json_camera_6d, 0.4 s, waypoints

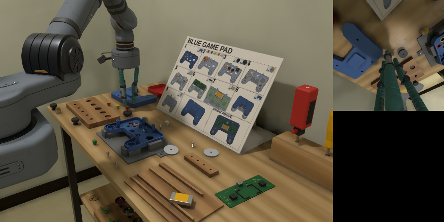R -148 -39 1187, -1 91 40, 62 32 -71, 30. Base. Camera 486, 0 -91 -41
{"arm": {"position": [-0.148, -0.039, 1.187], "rotation": [0.781, -0.248, 0.573, 0.625, 0.321, -0.712], "gripper": 0.030}, "base": [0.000, 0.000, 0.000]}

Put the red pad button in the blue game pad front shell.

{"arm": {"position": [-0.152, -0.025, 1.194], "rotation": [0.812, -0.235, 0.534, 0.583, 0.339, -0.738], "gripper": 0.024}, "base": [0.000, 0.000, 0.000]}
